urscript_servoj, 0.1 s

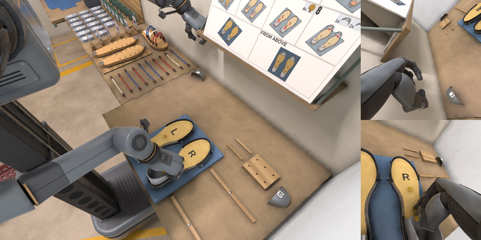R joints -44 27 -20 124 -20 -60 72, 273 -315 901, -9 9 -99, 75 -65 -13, 0, tips 23 43 81, 23 44 123, 6 44 75, -13 40 67. L joints 65 50 -79 90 78 -32 -18, 651 79 1058, 21 5 -98, -37 93 -3, 12, tips 17 -26 107, 26 -66 109, 6 -44 75, -13 -40 66. Torso joints 860. Base. Camera 199 -577 1529, 27 54 -79, 86 -51 -6
servoj([-0.7733, 0.4789, -0.3516, 2.1587, -0.3430, -1.0464, 1.2602]) # right
rq_move(255) # right
set_thumb([0.023, 0.043, 0.081]) # right
set_index([0.023, 0.044, 0.123]) # right
set_middle([0.006, 0.044, 0.075]) # right
set_ring([-0.013, 0.040, 0.067]) # right
servoj([1.1272, 0.8808, -1.3803, 1.5754, 1.3599, -0.5615, -0.3057]) # left
rq_move(223) # left
set_thumb([0.017, -0.026, 0.107]) # left
set_index([0.026, -0.066, 0.109]) # left
set_middle([0.006, -0.044, 0.075]) # left
set_ring([-0.013, -0.040, 0.066]) # left
set_torso([0.860])
set_base([0.000, 0.000, 0.0000])

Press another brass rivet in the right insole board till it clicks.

servoj([-0.7628, 0.4710, -0.3617, 2.1237, -0.3438, -1.0357, 1.2650]) # right
set_thumb([0.023, 0.044, 0.080]) # right
set_index([0.024, 0.047, 0.124]) # right
set_ring([-0.014, 0.040, 0.067]) # right
servoj([1.1298, 0.8757, -1.3796, 1.5678, 1.3661, -0.5645, -0.3109]) # left
rq_move(222) # left
set_thumb([0.017, -0.027, 0.107]) # left
set_index([0.026, -0.067, 0.109]) # left
set_torso([0.859])
set_base([0.000, 0.000, 0.0001])
